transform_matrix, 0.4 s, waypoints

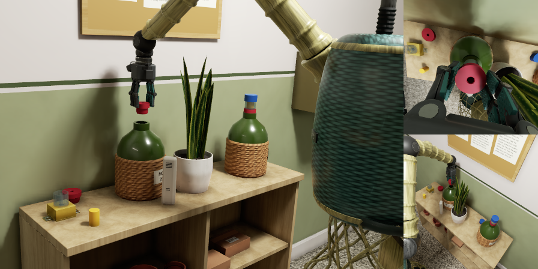R 761 -470 373, 1 0 -100, -79 -61 -1, 53. Camera 489 1202 667, 2 -97 -24, -100 -3 5
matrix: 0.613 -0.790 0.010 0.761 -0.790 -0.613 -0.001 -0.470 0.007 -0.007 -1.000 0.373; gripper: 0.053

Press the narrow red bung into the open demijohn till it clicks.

matrix: 0.613 -0.790 0.011 0.762 -0.790 -0.613 -0.001 -0.470 0.008 -0.008 -1.000 0.345; gripper: 0.044
